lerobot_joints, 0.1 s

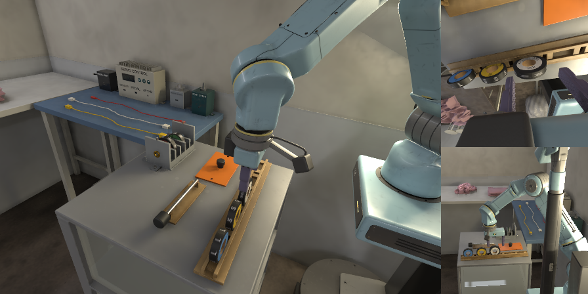R joints -40 35 6 97 -20 56 31, 436 373 77, 0 0 -100, 5 -100 0, 67. Torso joints 515. Base. Camera 348 728 356, 33 -81 -49, -91 -41 8
{"j1.pos": -40.4, "j2.pos": 35.2, "j3.pos": 6.5, "j4.pos": 97.0, "j5.pos": -20.2, "j6.pos": 56.3, "j7.pos": 31.2, "grip.pos": 93, "t1.pos": 515.3, "forward.pos": 0.0, "left.pos": 0.0, "turn_left.pos": 0.0}

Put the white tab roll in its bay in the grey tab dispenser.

{"j1.pos": -40.5, "j2.pos": 36.5, "j3.pos": 6.3, "j4.pos": 97.7, "j5.pos": -19.7, "j6.pos": 53.9, "j7.pos": 32.2, "grip.pos": 93, "t1.pos": 515.4, "forward.pos": -0.1, "left.pos": 0.0, "turn_left.pos": 0.0}
